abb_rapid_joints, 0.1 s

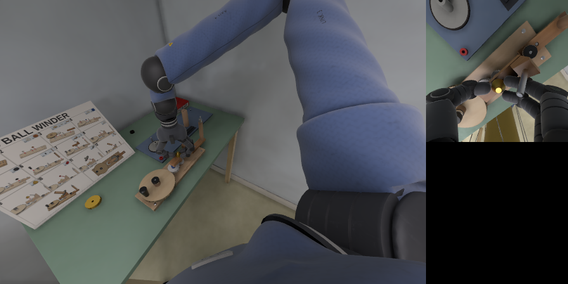R joints 122 28 -119 130 -62 14 -69, 571 -86 79, -1 1 -100, -23 -97 -1, 21, tips 0 -23 158, 15 21 160, -15 21 160. Torso joints 588. Base. Camera 128 -42 577, 63 -32 -70, -45 -89 0
MoveAbsJ [121.9,28.5,-119.2,129.6,-62.4,13.6,-69.2], vmax, fine, tool0;
g_MoveTo 21.4;
Set_thumb [0.0,-22.8,158.1];
Set_index [15.2,21.5,160.3];
Set_middle [-15.2,20.8,160.2];
Set_torso [588.3];
Set_base [0.0,0.0,0.0];

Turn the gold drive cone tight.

MoveAbsJ [121.9,28.5,-119.2,129.4,-62.5,13.8,-69.0], vmax, fine, tool0;
g_MoveTo 19.0;
Set_thumb [0.0,-19.8,158.9];
Set_index [15.2,20.2,160.1];
Set_middle [-15.2,17.8,160.2];
